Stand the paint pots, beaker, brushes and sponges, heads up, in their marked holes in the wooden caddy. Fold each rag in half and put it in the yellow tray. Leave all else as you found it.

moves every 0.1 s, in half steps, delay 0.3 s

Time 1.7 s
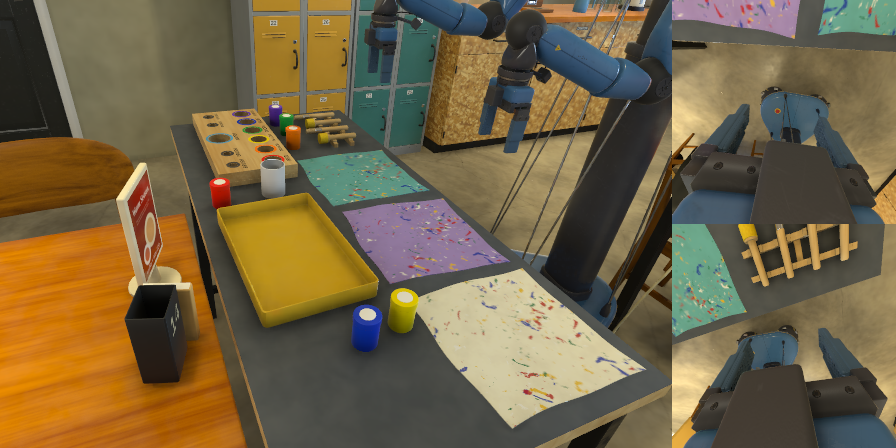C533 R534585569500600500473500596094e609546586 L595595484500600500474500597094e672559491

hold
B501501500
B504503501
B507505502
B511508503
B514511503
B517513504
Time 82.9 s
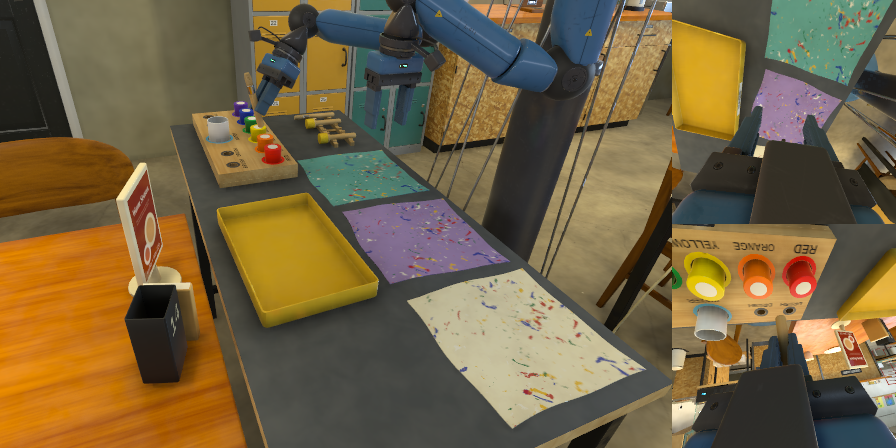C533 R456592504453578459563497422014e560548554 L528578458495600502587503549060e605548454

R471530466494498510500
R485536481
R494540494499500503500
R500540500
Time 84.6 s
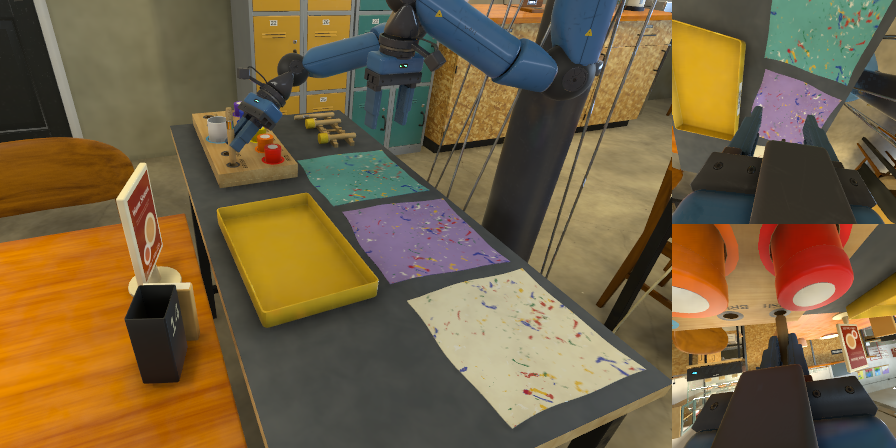C533 R445609490443565451565500424014e548545548 L528578458495600502587503549060e605548454

R500510500
R500510500
R500510500
R502510499
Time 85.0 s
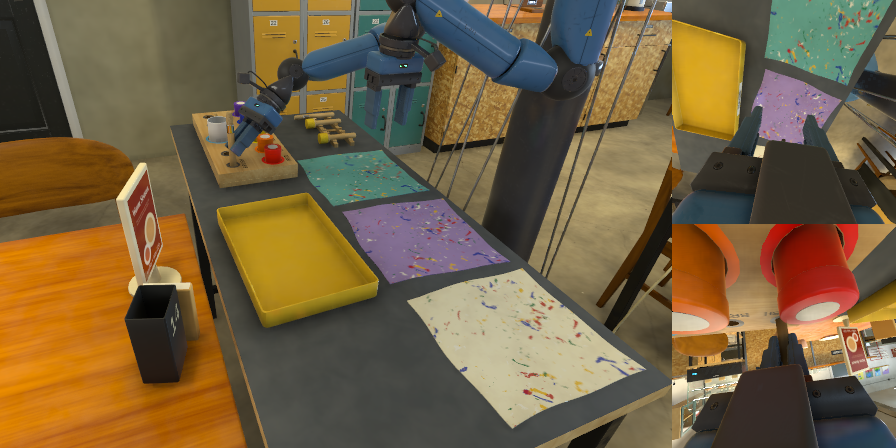C533 R445611490443565451565500424014e547544548 L528578458495600502587503549060e605548454

R503510501
R501510502
hold
hold
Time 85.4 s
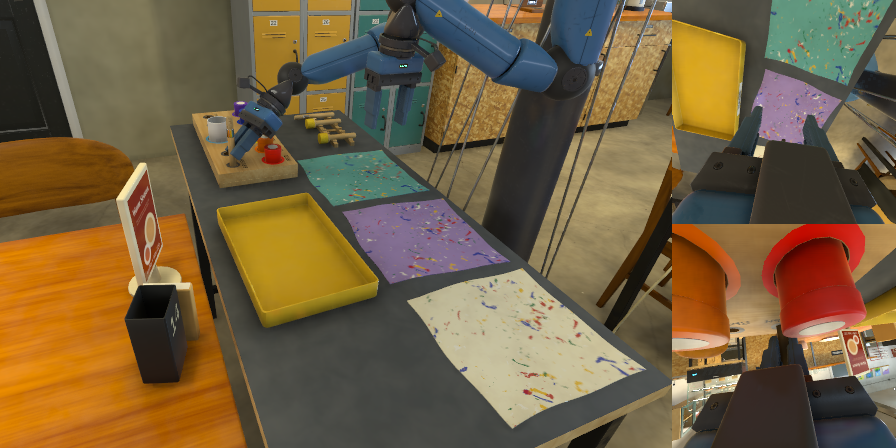C533 R445614490443565451565500424014e546544548 L528578458495600502587503549060e605548454

hold
R500500500502500499520
hold
hold
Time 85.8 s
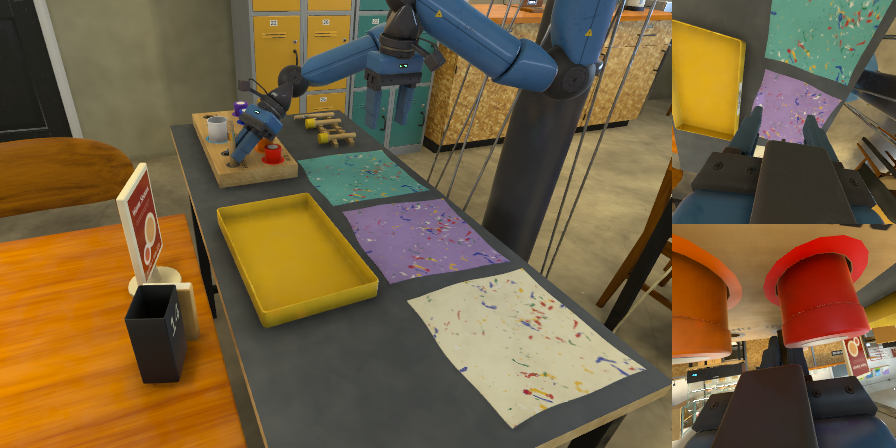C533 R445615490443565451565500424014e546544547 L528578458495600502587503549060e605548454

hold
hold
hold
hold
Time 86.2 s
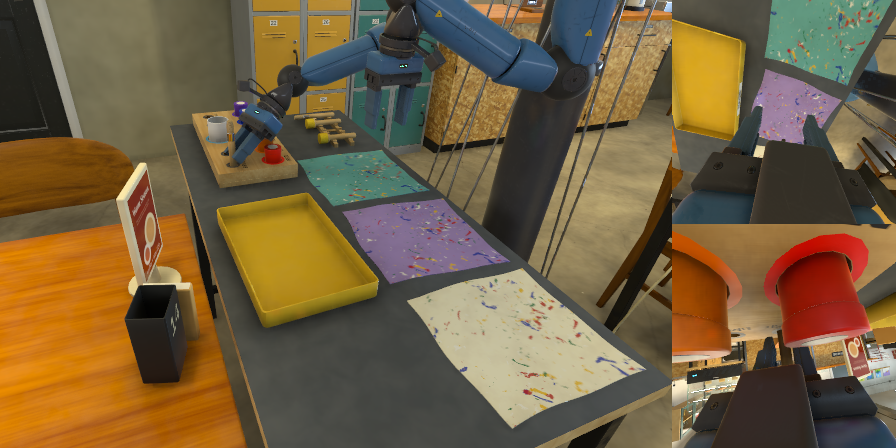C533 R445615490443566451565500424034e545544547 L528578458495600502587503549060e605548454

hold
R502498499
R506490503
R513480511
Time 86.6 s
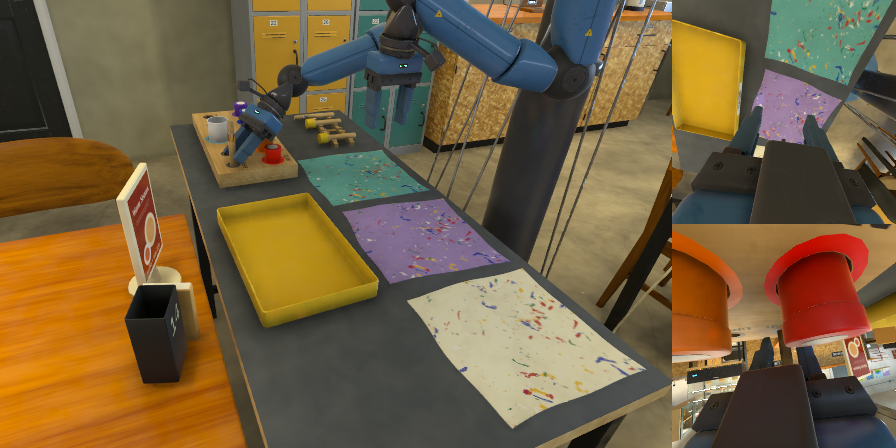C533 R445615490443566451565500424034e545544547 L528578458495600502587503549060e605548454

R521470520
R527460528
R532462544503500494500
R533470557507502487500
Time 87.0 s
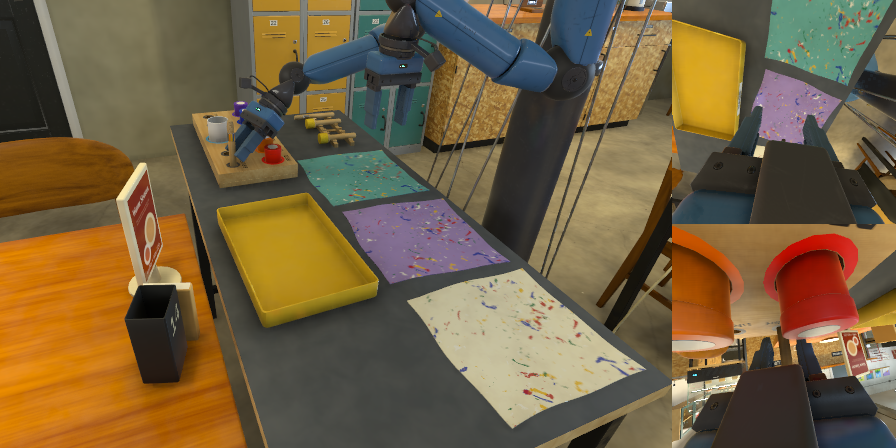C533 R446613491443566451565500424034e548545549 L528578458495600502587503549060e605548454

R533478575511504482500
R535484590514506476500
R535490595516506472500
R535498595517506470500
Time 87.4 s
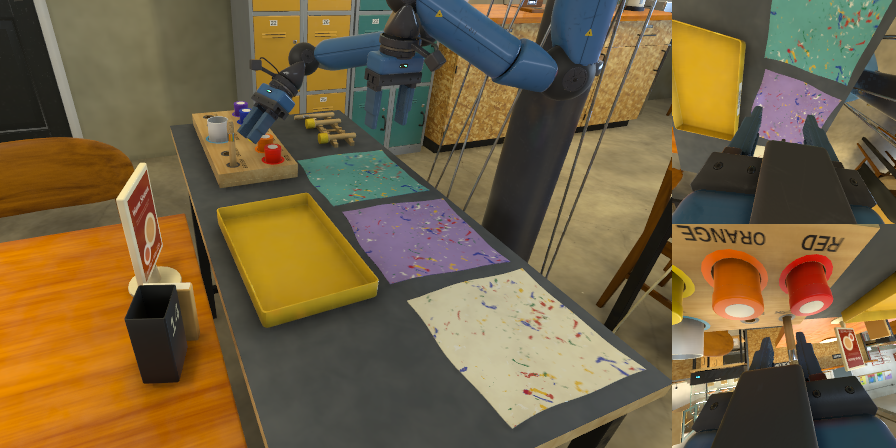C533 R453605500446570453565499424034e558547554 L528578458495600502587503549060e605548454

R535504590519506469500
R534510584519506469500
R531514579519506469500
R530516577519504469500
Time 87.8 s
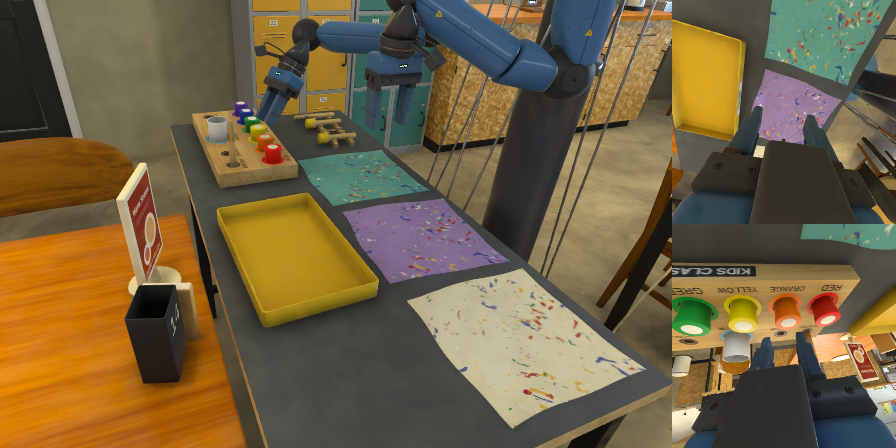C533 R461602521459584464561495421034e563548557 L528578458495600502587503549060e605548454

R529516576519504469500
R531516575519506469500
R531516572519506469500
R531516572520506470500
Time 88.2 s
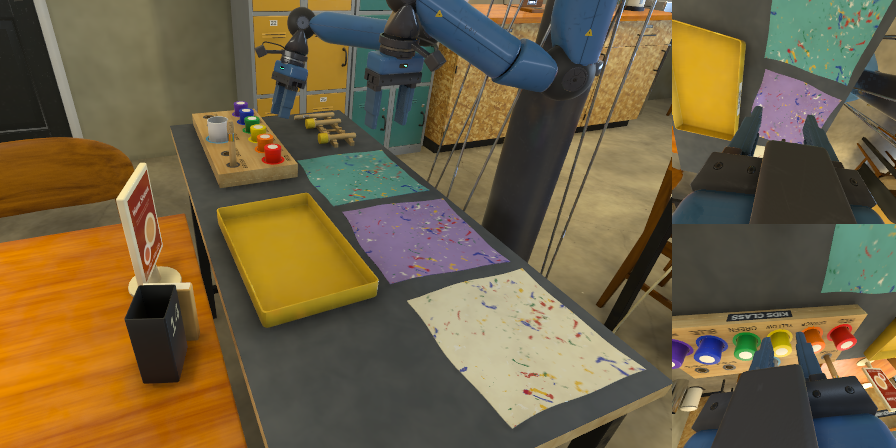C533 R468605538479595478556493417034e560548558 L528578458495600502587503549060e605548454

R529516571520506470500
R530516570519506469500
R529516568519506469500
R529516567519506469500
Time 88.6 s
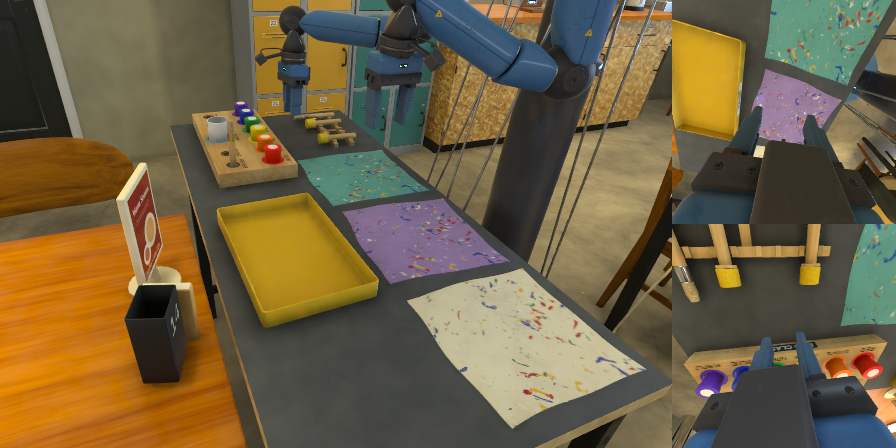C533 R475609555501600492550493414034e555547559 L528578458495600502587503549060e605548454

R529516567517504470500
R529516567518504471500
R528516565520506470500
R527516563520506470500
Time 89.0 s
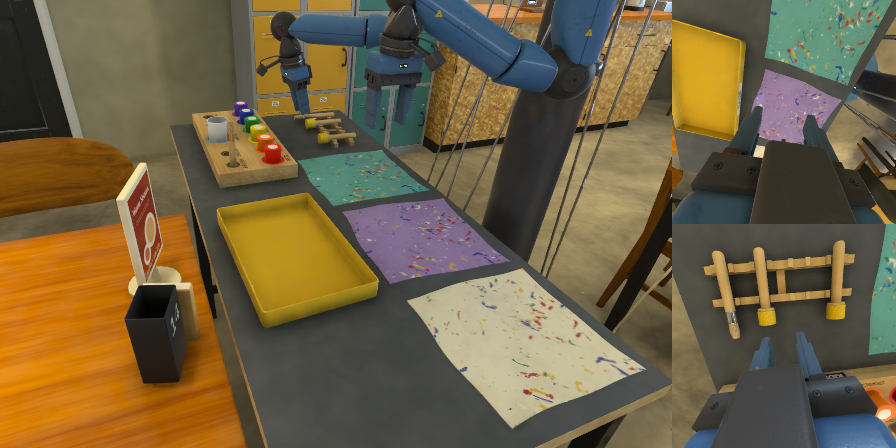C533 R482612570524597505545494411034e547545561 L528578458495600502587503549060e605548454

R525516560516504472500
R524516555516504475500
R520514544513504479500
R516514532510502485500
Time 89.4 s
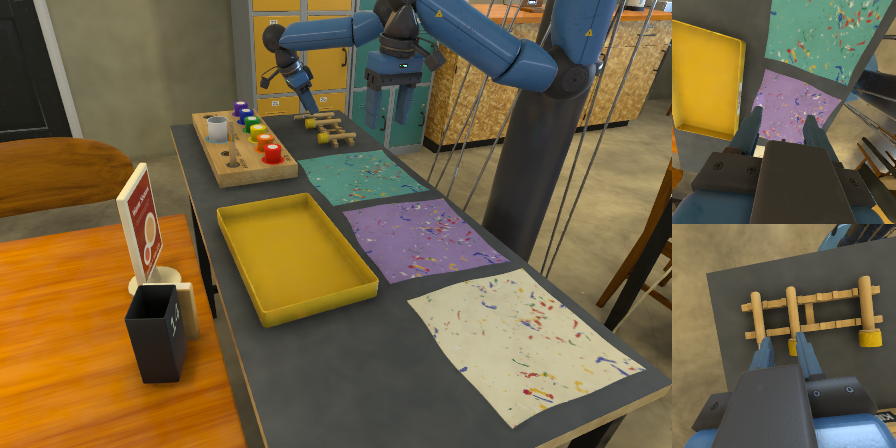C533 R488616584546587517540497408034e537541564 L528578458495600502587503549060e605548454

R512518521505502493500
R509520508502500496500
R506520503
R505518502
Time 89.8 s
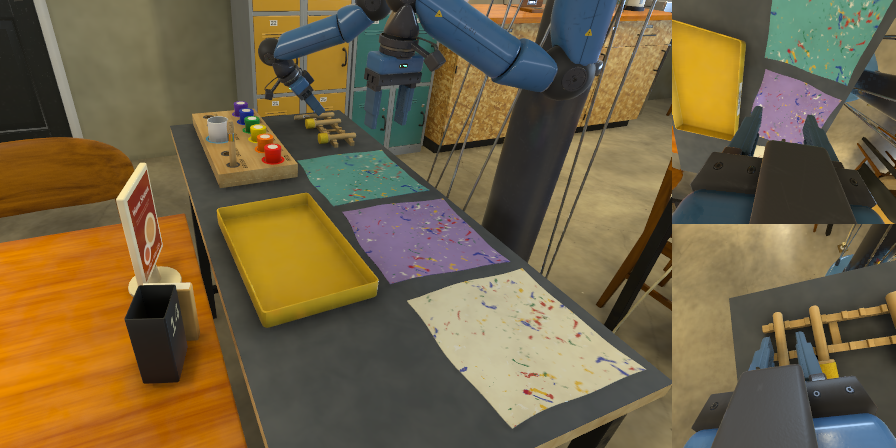C533 R492620594560577523537499407034e526535568 L528578458495600502587503549060e605548454

R504510502
hold
R500500500
hold
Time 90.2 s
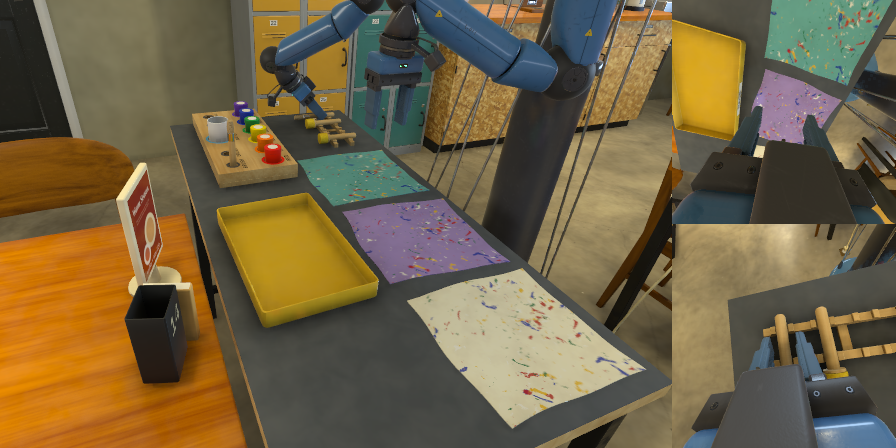C533 R494624596562575524537500407034e521532569 L528578458495600502587503549060e605548454

R500500500500500500494
hold
hold
hold
R500500500500500500494
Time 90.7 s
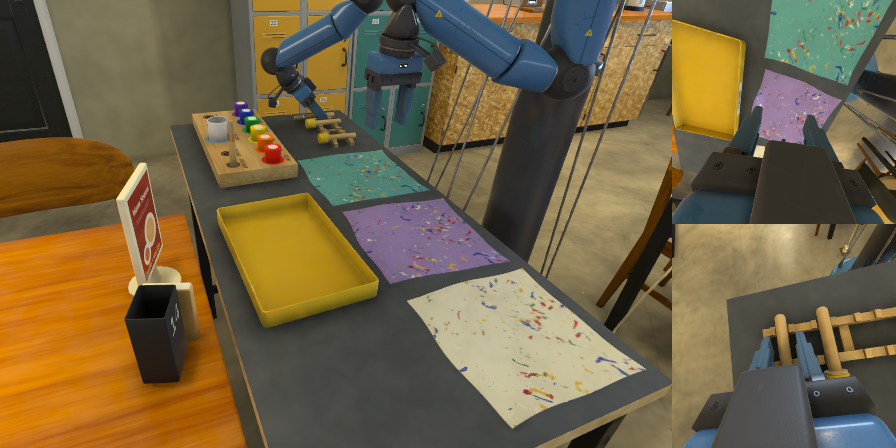C533 R495625596561575524537500407034e521532569 L528578458495600502587503549060e605548454

hold
R500498500500500500494
hold
R500500500500500500494
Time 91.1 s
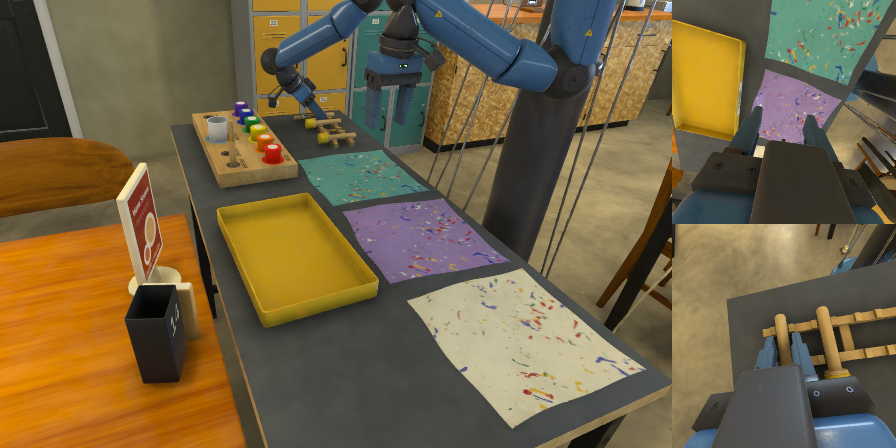C533 R494625596561575524537500407024e520532569 L528578458495600502587503549060e605548454

hold
R500500500500500500495
hold
R500500500500500500495
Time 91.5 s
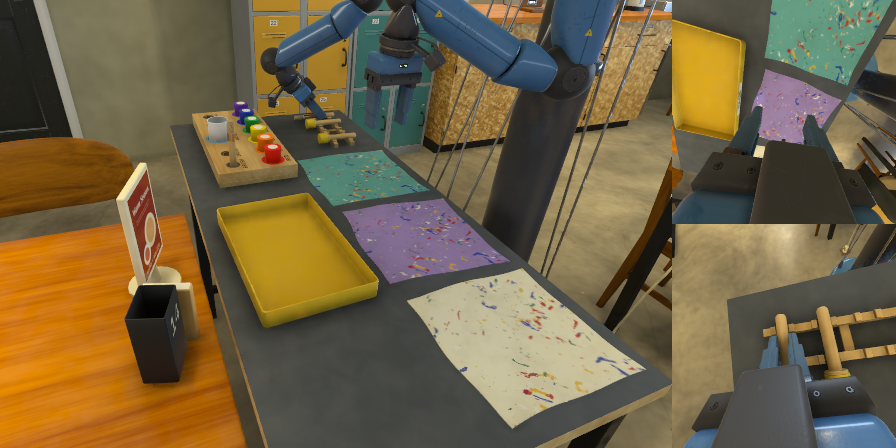C533 R494625596561575524537500407015e520532569 L528578458495600502587503549060e605548454

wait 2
R500490500
R498478497499500503500
R490470483496500509500
R481464467492498514500
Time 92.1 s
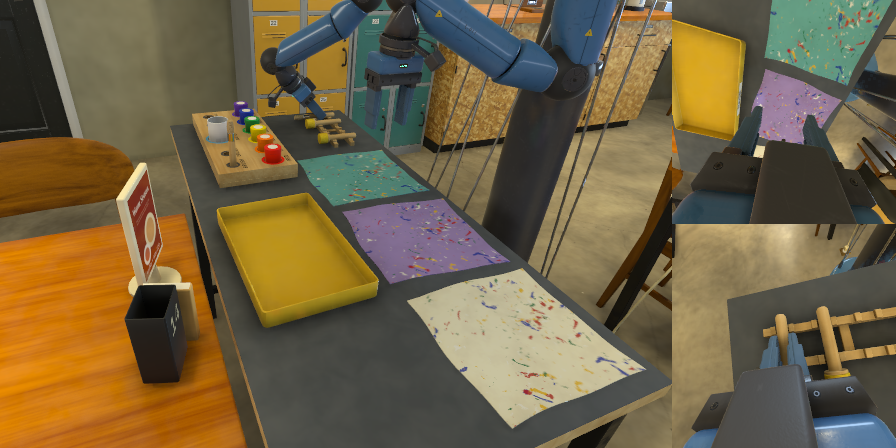C533 R494625596561575524537500407014e520531569 L528578458495600502587503549060e605548454

R471460452489498520500
R462458441485498527500
R459460436484496529500
R458460434483496530500
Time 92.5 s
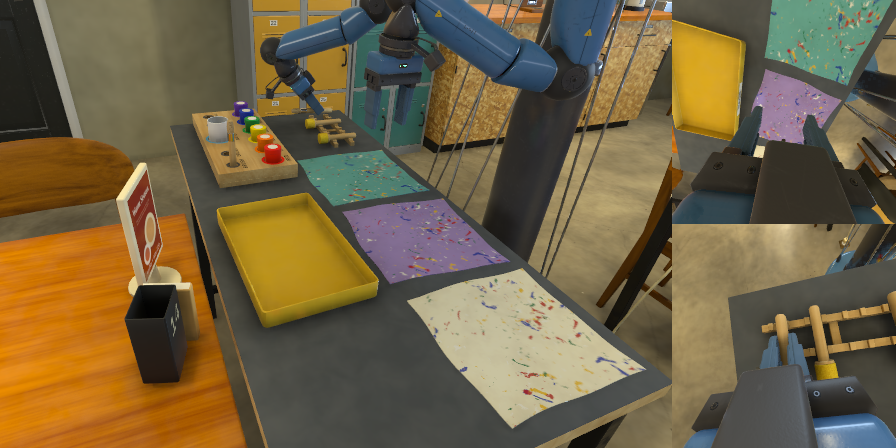C533 R492618592556580522537499407014e530538566 L528578458495600502587503549060e605548454

R457460432483496530500
R457462432483496530500
R458464434482496529500
R459466436484496528500
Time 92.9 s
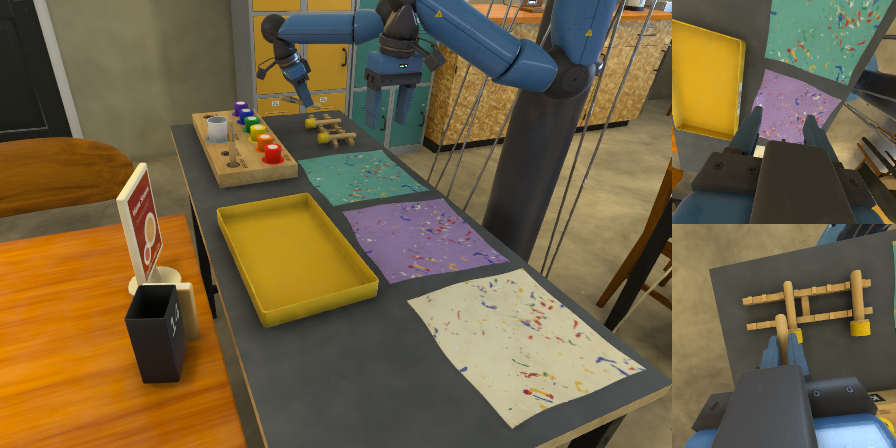C533 R483609579536592513540497408014e540543562 L528578458495600502587503549060e605548454

R459472436484496529500
R460474438483496530500
R463476438483496530500
R464480440483498530500
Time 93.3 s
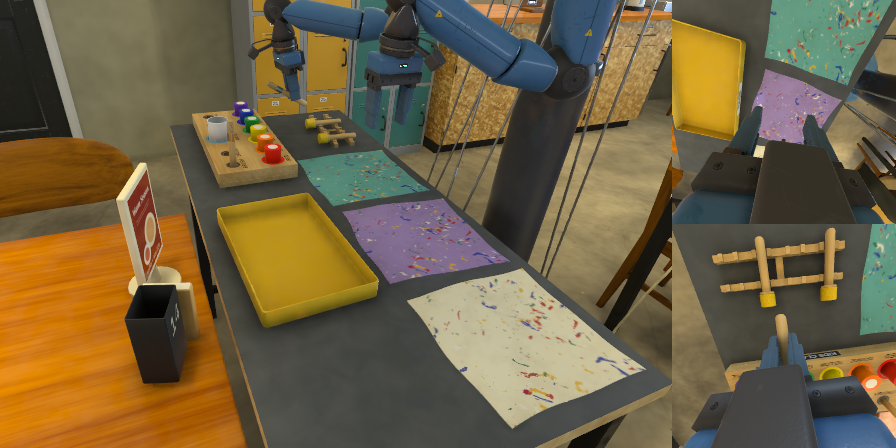C533 R474601564514599502544496410014e545544560 L528578458495600502587503549060e605548454

R464482440483498530500
R466484439483496530500
R464486440484496532500
R464488440484496532500
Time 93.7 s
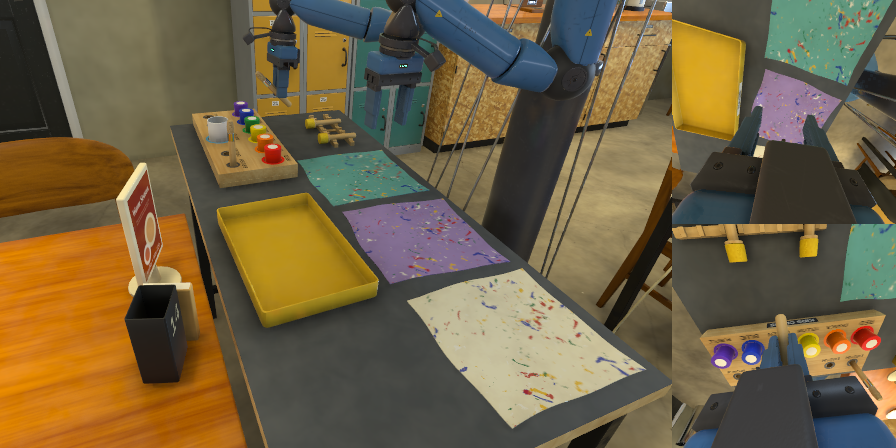C533 R465596550491599490548495412014e550546558 L528578458495600502587503549060e605548454

R464490440483496530500
R464492440483496530500
R466496439483496530500
R465496437485496531500
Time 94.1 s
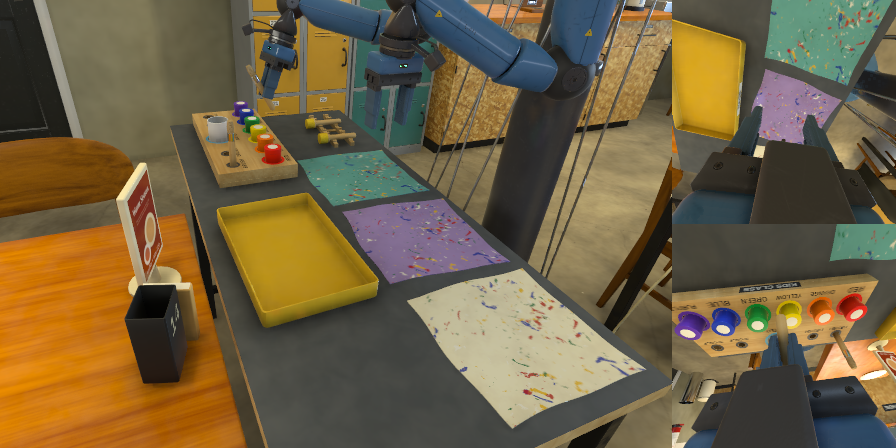C533 R457593537469592477551496414014e554547557 L528578458495600502587503549060e605548454

R456500431484496529500
R452508424485496527500
R456514431489498522500
R463522443493498516500
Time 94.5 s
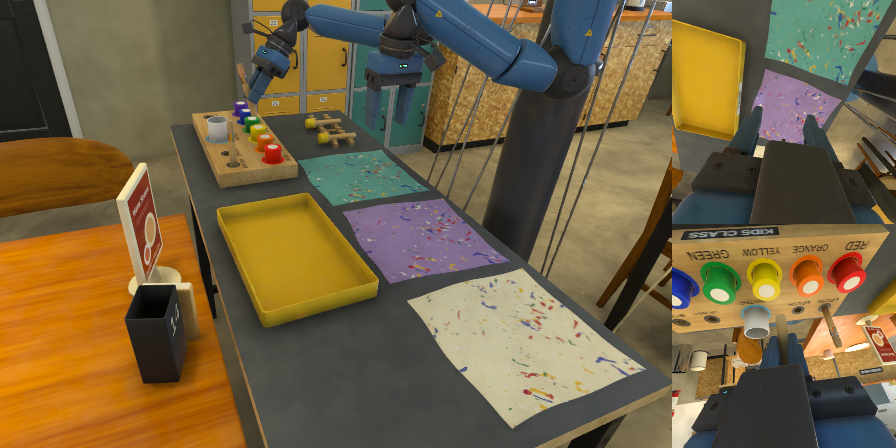C533 R449591523450580466554498416014e557547556 L528578458495600502587503549060e605548454

R474530462
R486536480498500504500
R495540491
R499540498
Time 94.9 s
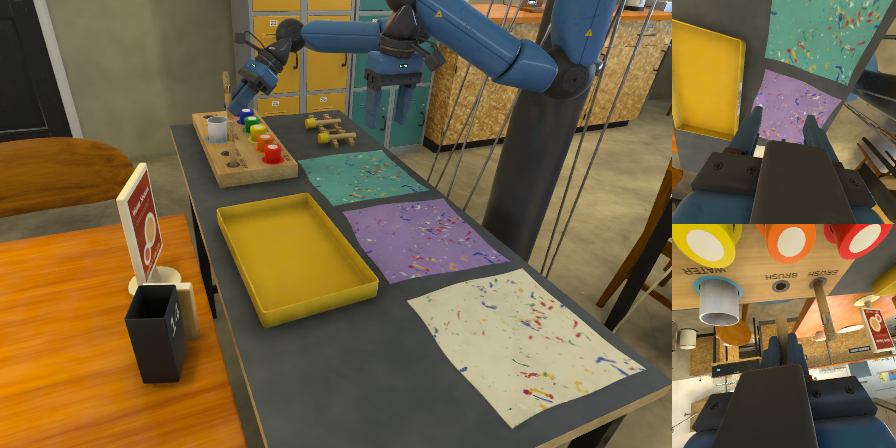C533 R439594508439567458557499418014e552546553 L528578458495600502587503549060e605548454

R501534502
R501526502
R500514500
R500504500
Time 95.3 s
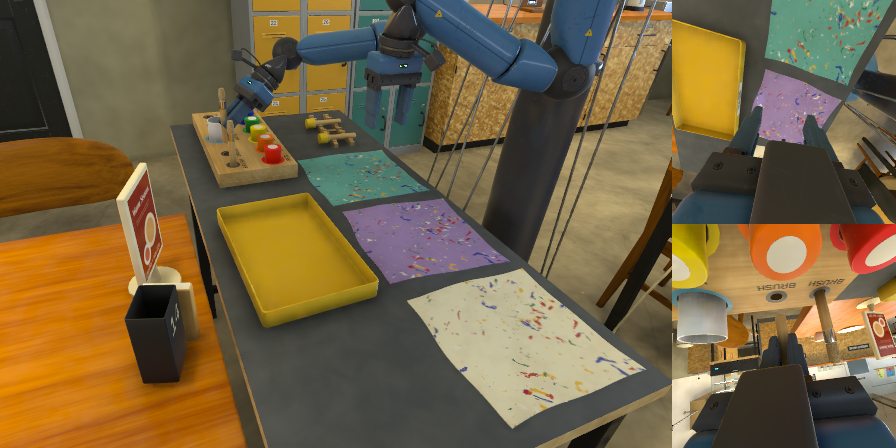C533 R438603505438566457557499418014e549545552 L528578458495600502587503549060e605548454

hold
hold
hold
R501504502
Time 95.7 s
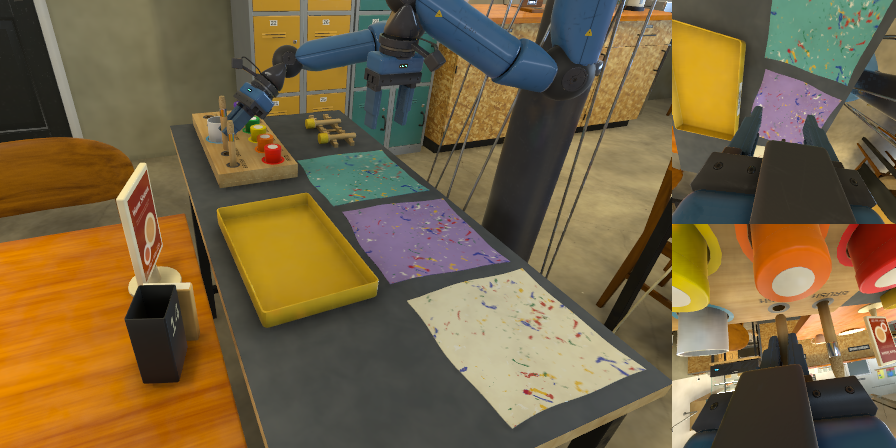C533 R437606505438566457557500418014e547545552 L528578458495600502587503549060e605548454

R501508502
R500510500
R500510500
R502512499
R500510500
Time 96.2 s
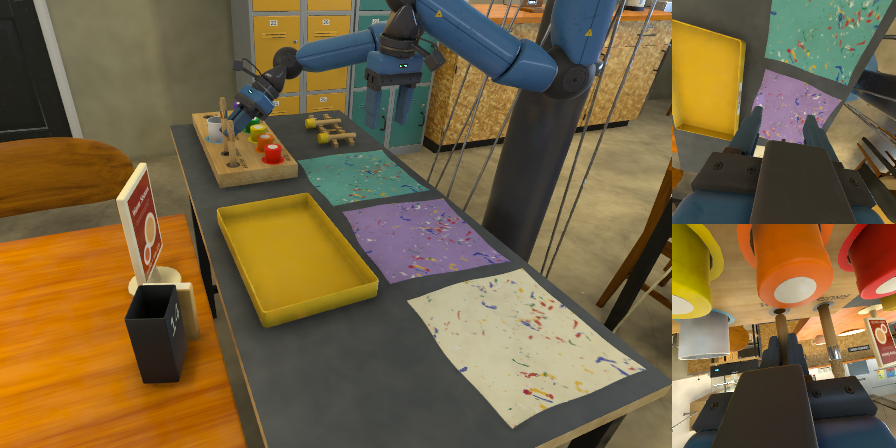C533 R438608505438566457557499418014e547545552 L528578458495600502587503549060e605548454

R500510500
R500510500
R500510500
R500510500
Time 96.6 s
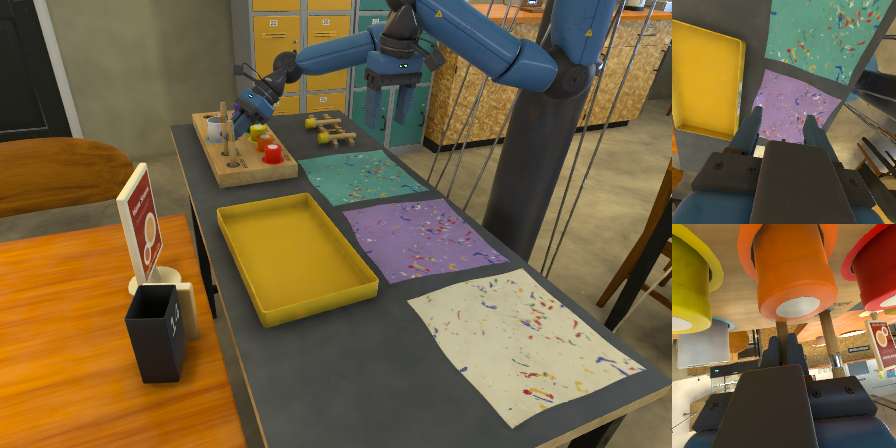C533 R438610505438566457557500418014e546545551 L528578458495600502587503549060e605548454

R500510500
R500510500
R502510499
hold
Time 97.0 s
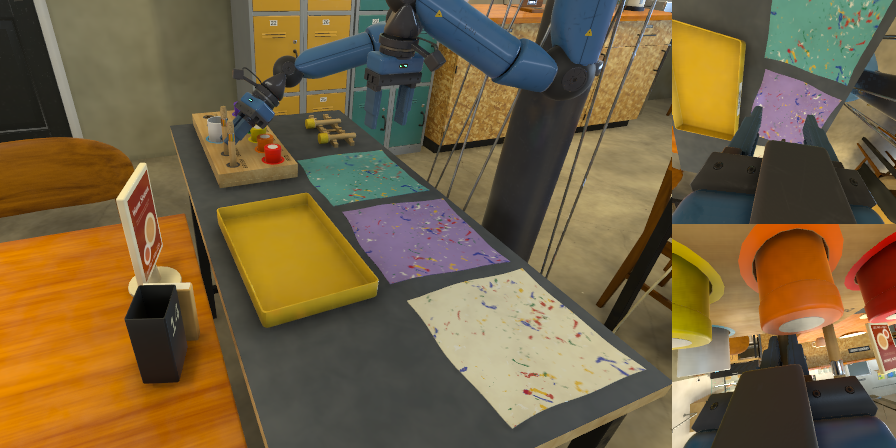C533 R438613505438566457557500418014e545544551 L528578458495600502587503549060e605548454

R501502502
hold
hold
R500498500500500500520
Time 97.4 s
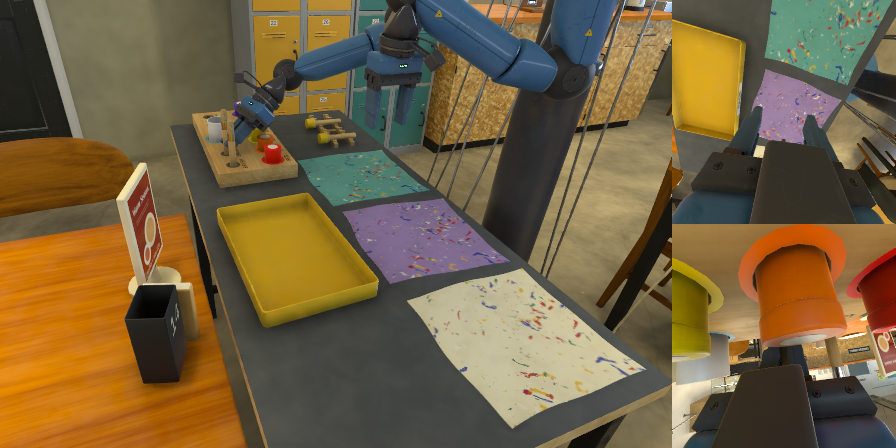C533 R438614505438566457557499418014e545544551 L528578458495600502587503549060e605548454

hold
hold
hold
hold
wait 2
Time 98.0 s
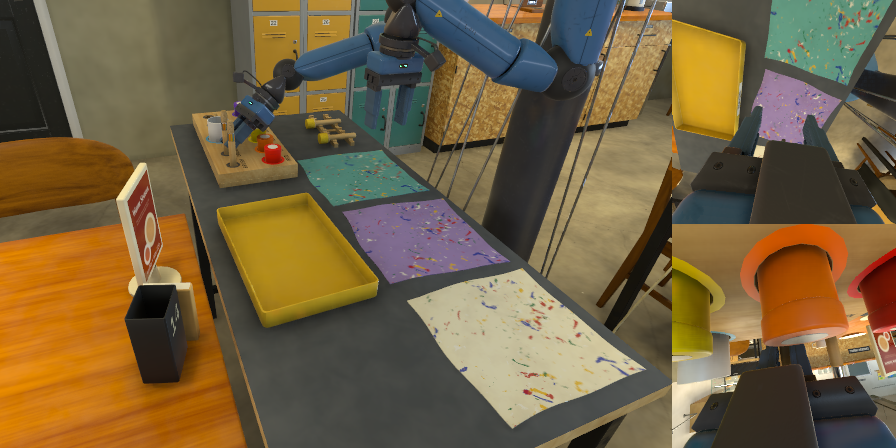C533 R438614505438566457557499418027e545544551 L528578458495600502587503549060e605548454

hold
hold
hold
R506492503
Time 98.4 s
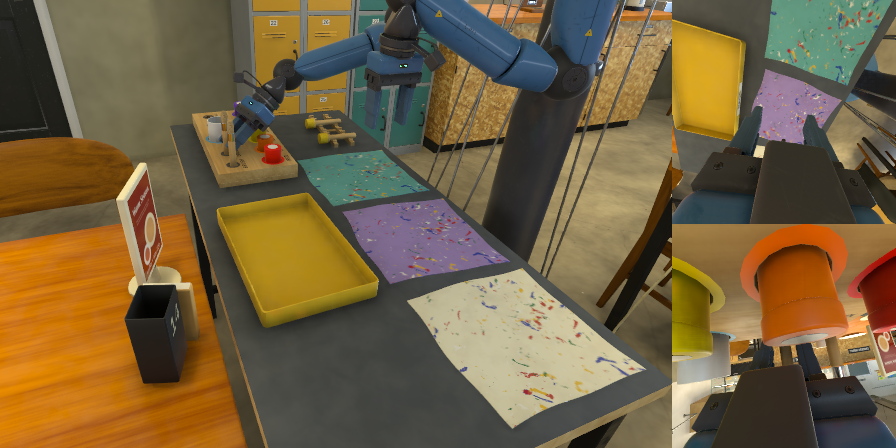C533 R438614505438566457557499418034e545544551 L528578458495600502587503549060e605548454

R514482508
R523470517
R532460523502500499500
R539462536503500494500
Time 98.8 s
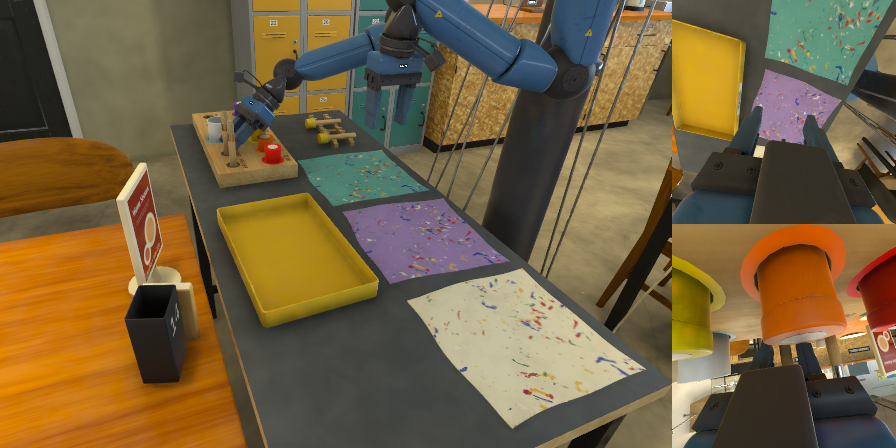C533 R438614505438566457557499418034e545544551 L528578458495600502587503549060e605548454

R541468548507502487500
R545476559511502480500
R548484569515504473500
R549492571517504470500
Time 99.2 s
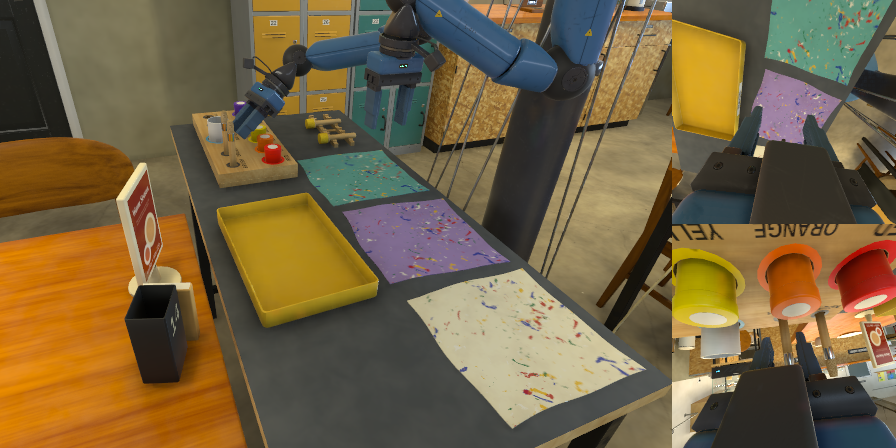C533 R445606511439568458557499418034e556547555 L528578458495600502587503549060e605548454

R549500566516504468500
R544506562516504468500
R542512559516504468500
R540514555517504470500
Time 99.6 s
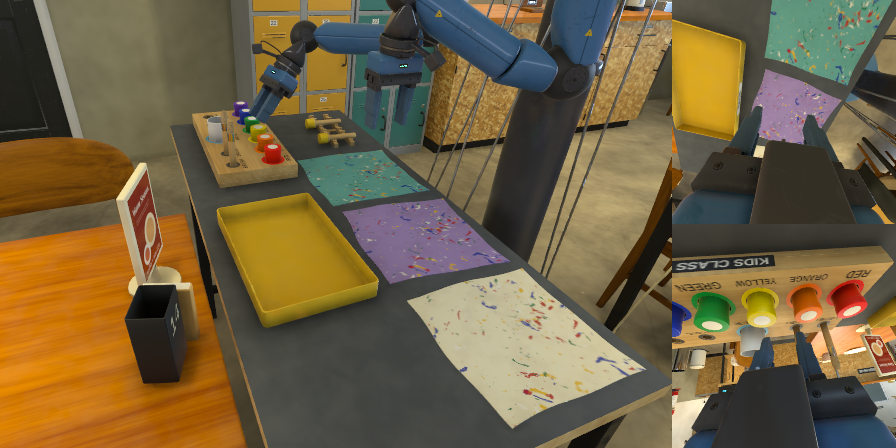C533 R456602525452582467554498416034e562548557 L528578458495600502587503549060e605548454

R539516553517504470500
R538516552516504468500
R538516552516504468500
R538516552516502468500
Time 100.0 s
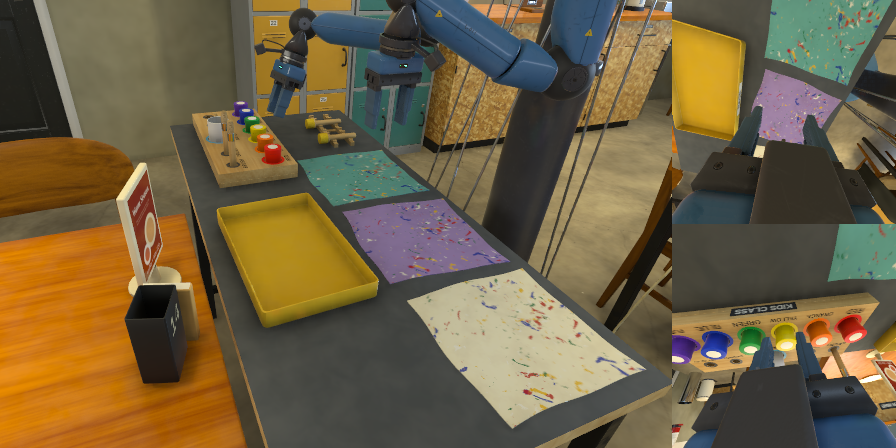C533 R465604538472594479551496414034e561548558 L528578458495600502587503549060e605548454

R538516552516502468500
R537516550517504470500
R537514548517504470500
R537514548517504470500
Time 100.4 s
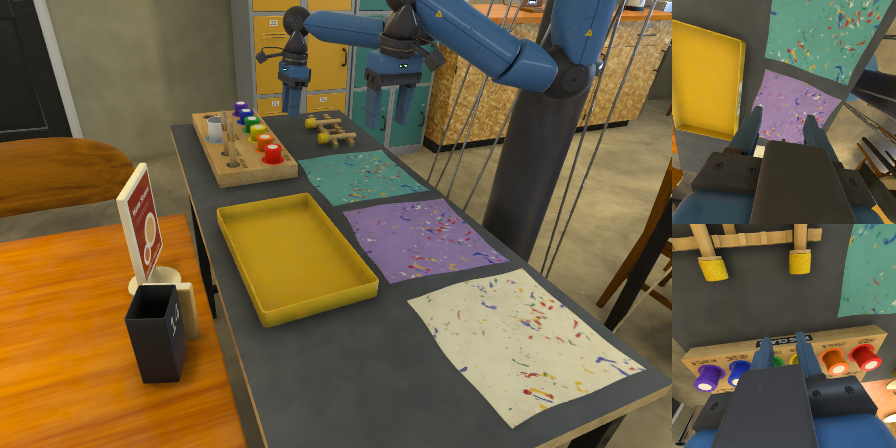C533 R474608550495599491547495412034e557547558 L528578458495600502587503549060e605548454

R536516547517504470500
R537518546516504468500
R536516547517504470500
R536516547517504470500
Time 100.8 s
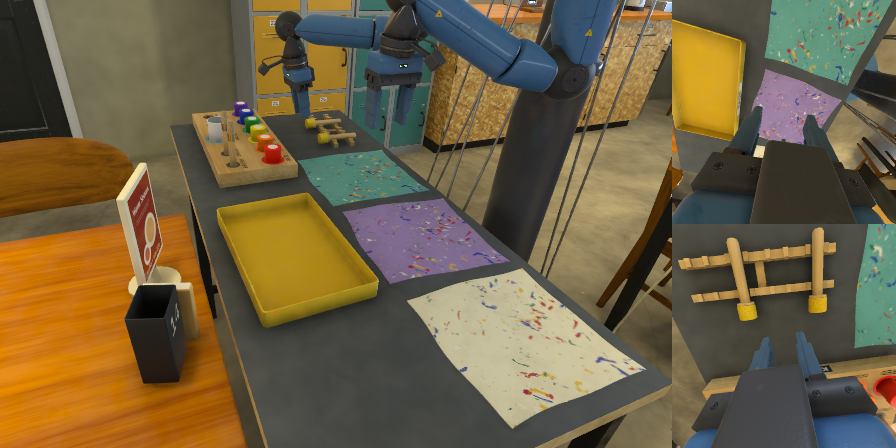C533 R482611561518598504543496410034e552546559 L528578458495600502587503549060e605548454

R535516545516502471500
R533514541514502472500
R531514538515504473500
R524514530511502480500
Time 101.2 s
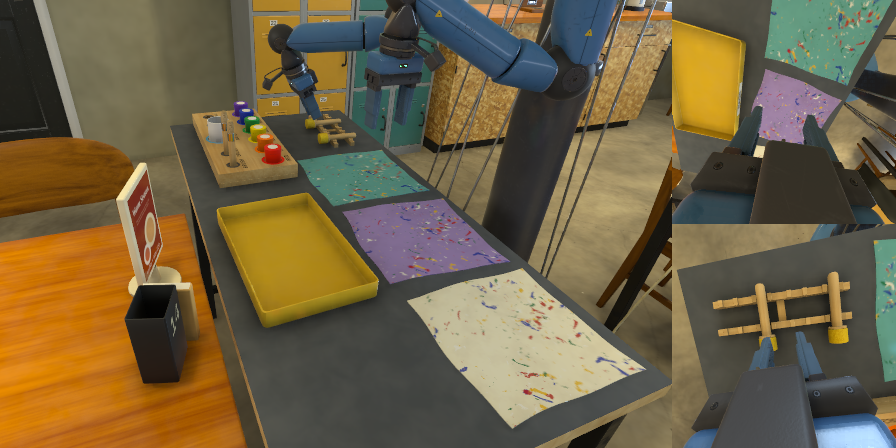C533 R491616571541590515539497408034e544544560 L528578458495600502587503549060e605548454

R517514522508500486500
R512518514505500493500
R511520507
R509520504
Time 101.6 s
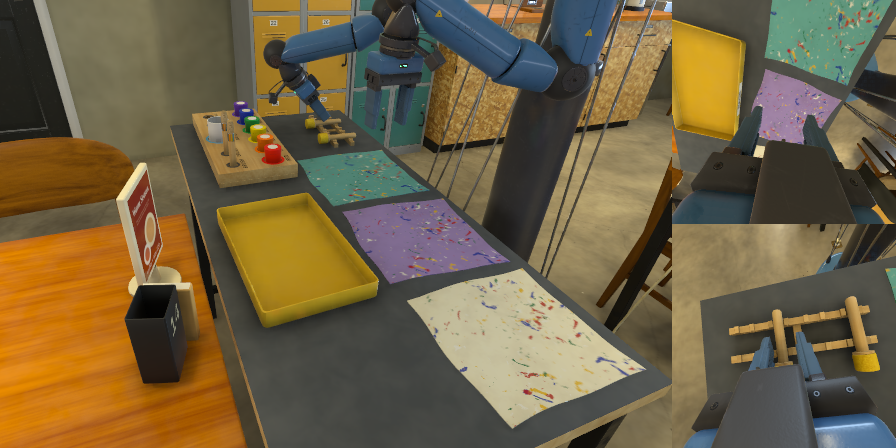C533 R497619580558578522537499407034e536541561 L528578458495600502587503549060e605548454

R508518502
R503510501
hold
R500500500
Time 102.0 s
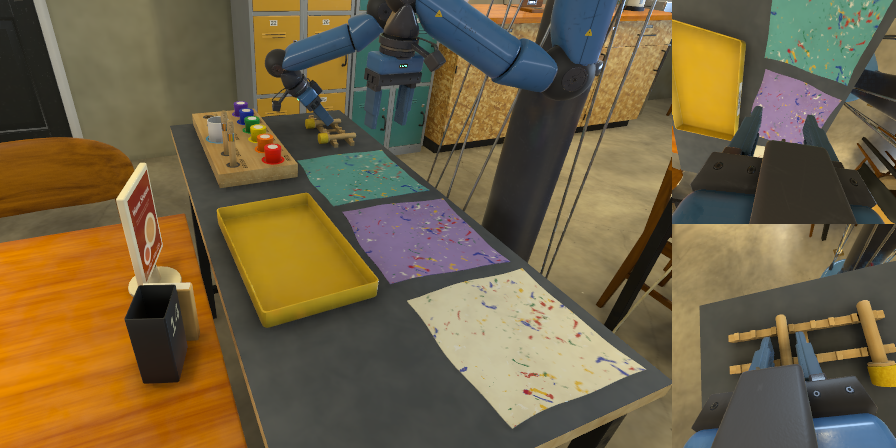C533 R500623582561576524537500407034e534540562 L528578458495600502587503549060e605548454

hold
R500500500500500500494
hold
hold
R500500500500500500494
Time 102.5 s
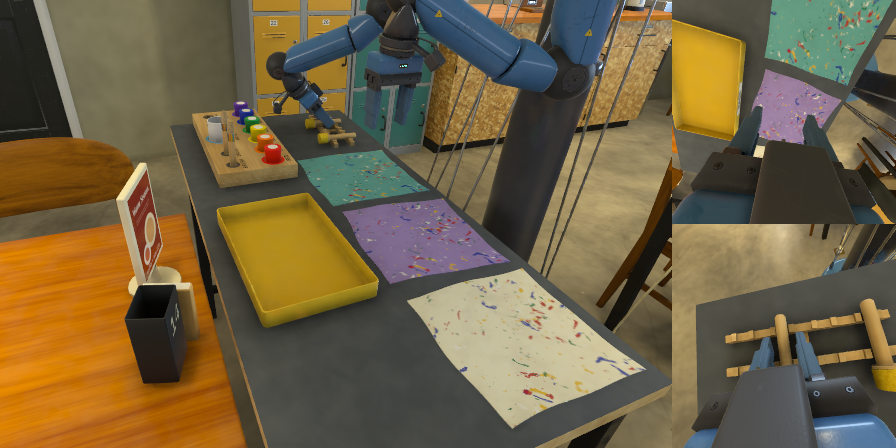C533 R500625582561576524537500407034e533540562 L528578458495600502587503549060e605548454

hold
R500498500500500500494
hold
R503500501500500500494
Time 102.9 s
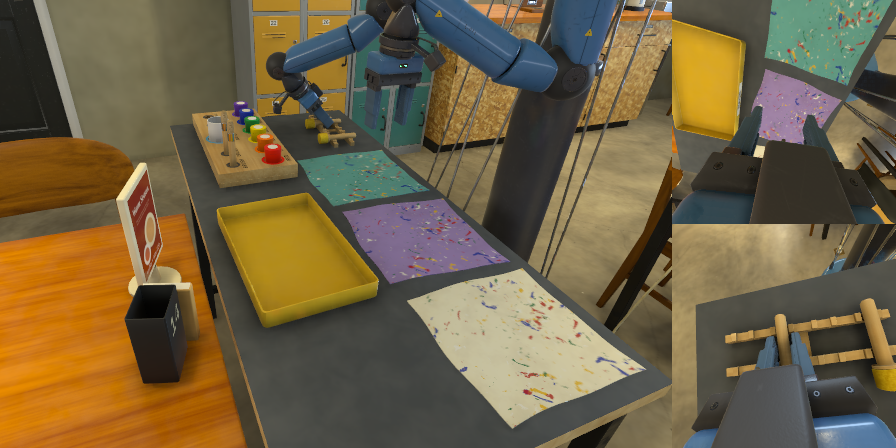C533 R500625582561576524537500407023e533540562 L528578458495600502587503549060e605548454

hold
hold
R500500500500500500495
hold
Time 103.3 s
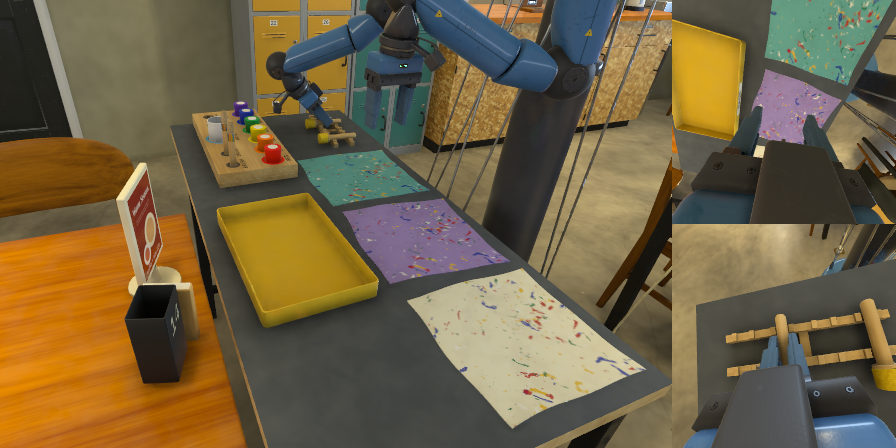C533 R500625582561576524537500407014e533540562 L528578458495600502587503549060e605548454

hold
R500490500
R497478499
R485470497498502508500
R468464495495504516500
R453462494495504524500
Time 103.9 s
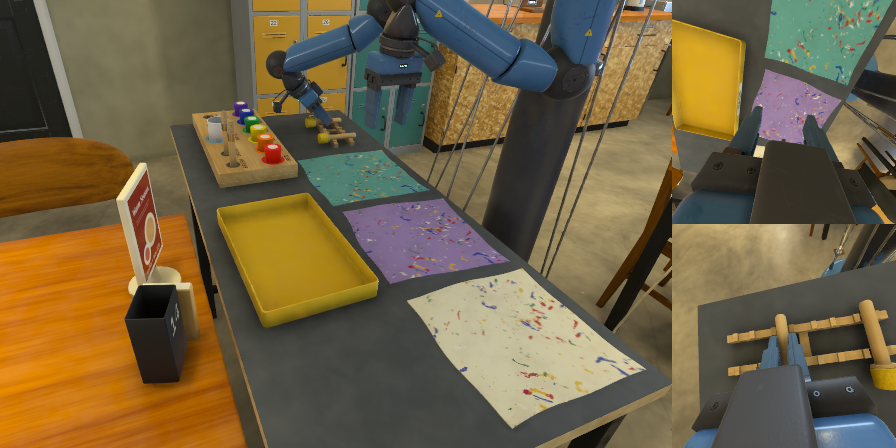C533 R500623582561576524537500407014e534540562 L528578458495600502587503549060e605548454

R442460491493504529500
R437460490493504532500
R436460488491504533500
R434460489491504533500
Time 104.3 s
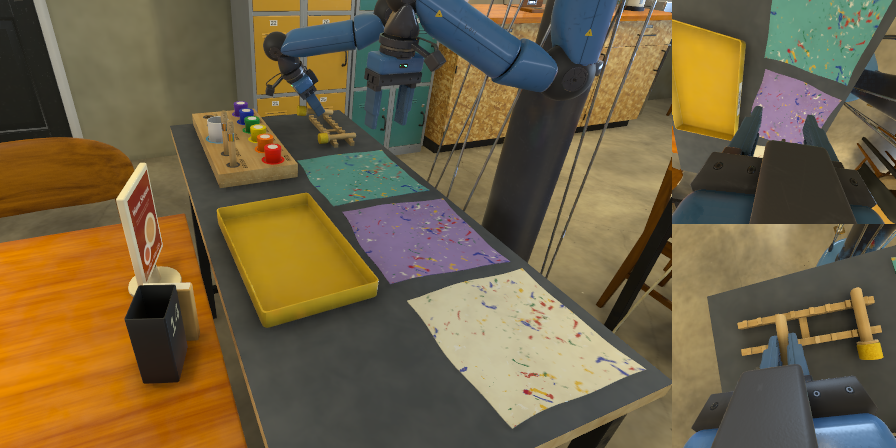C533 R492615581549585520535502406014e538542562 L528578458495600502587503549060e605548454

R435462491491504533500
R435464491491504533500
R437468490493504532500
R440472491493504532500
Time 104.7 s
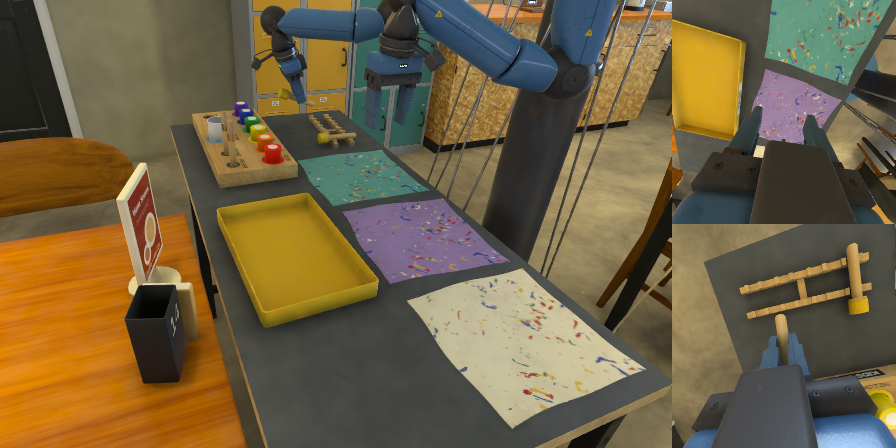C533 R477606578527595513531504405014e540543562 L528578458495600502587503549060e605548454

R440474491491504533500
R442476491491504533500
R442480491491504533500
R442482491492504534500
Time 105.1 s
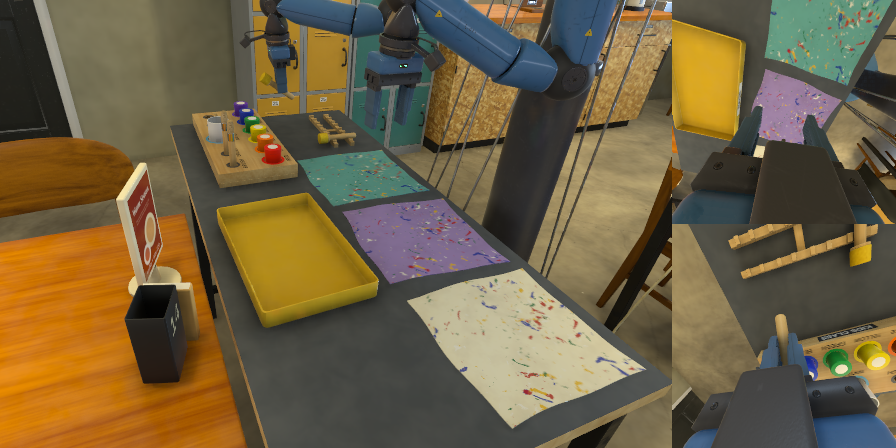C533 R463599576503600506527505404014e540543563 L528578458495600502587503549060e605548454

R444484490492504534500
R444486490491504533500
R442488491491504533500
R442490491492504534500
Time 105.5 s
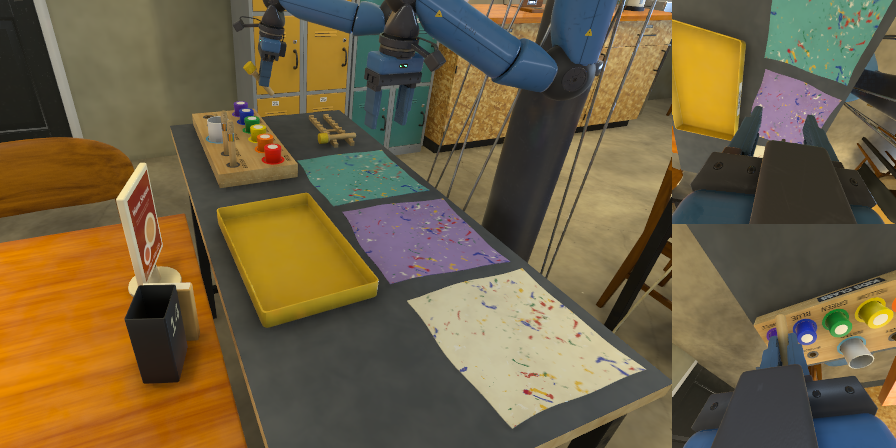C533 R450595574478598500523505403014e542543563 L528578458495600502587503549060e605548454

R444492490492504534500
R445494492491504533500
R442496491491504533500
R432498490492504534500
